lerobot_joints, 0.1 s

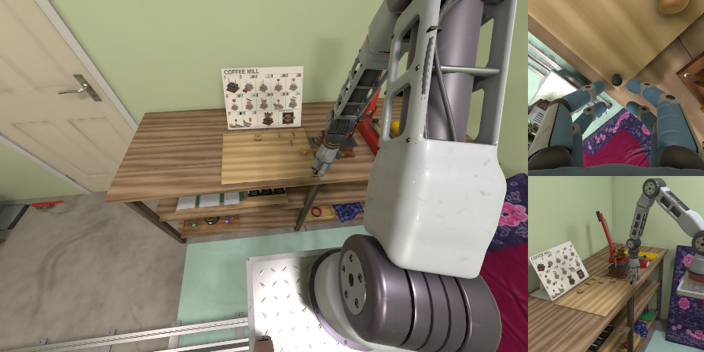R joints 14 46 118 -2 16 32, 650 -118 52, -1 -1 -100, 71 -70 0, 30, tips 18 -23 146, 18 23 147, -18 23 146, -18 -23 147. Torso joints 550. Base. Head -6 54. Camera 195 183 672, 58 -6 -81, -10 -99 0
{"j1.pos": 14.3, "j2.pos": 46.4, "j3.pos": 118.0, "j4.pos": -1.7, "j5.pos": 16.3, "j6.pos": 32.0, "grip.pos": 24, "thumb_x.pos": 18.3, "thumb_y.pos": -23.0, "thumb_z.pos": 146.2, "index_x.pos": 18.4, "index_y.pos": 22.9, "index_z.pos": 146.7, "middle_x.pos": -18.4, "middle_y.pos": 23.1, "middle_z.pos": 146.3, "ring_x.pos": -18.4, "ring_y.pos": -22.7, "ring_z.pos": 146.7, "t1.pos": 550.2, "forward.pos": 0.0, "left.pos": 0.0, "turn_left.pos": 0.0, "pan.pos": -5.8, "tilt.pos": 54.4}

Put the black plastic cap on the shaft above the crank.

{"j1.pos": 14.4, "j2.pos": 46.4, "j3.pos": 117.9, "j4.pos": 0.0, "j5.pos": 16.3, "j6.pos": 30.4, "grip.pos": 24, "thumb_x.pos": 18.3, "thumb_y.pos": -22.6, "thumb_z.pos": 146.0, "index_x.pos": 18.4, "index_y.pos": 22.6, "index_z.pos": 146.6, "middle_x.pos": -18.4, "middle_y.pos": 23.2, "middle_z.pos": 146.2, "ring_x.pos": -18.4, "ring_y.pos": -22.7, "ring_z.pos": 146.7, "t1.pos": 550.2, "forward.pos": 0.0, "left.pos": 0.0, "turn_left.pos": 0.0, "pan.pos": -5.8, "tilt.pos": 54.3}
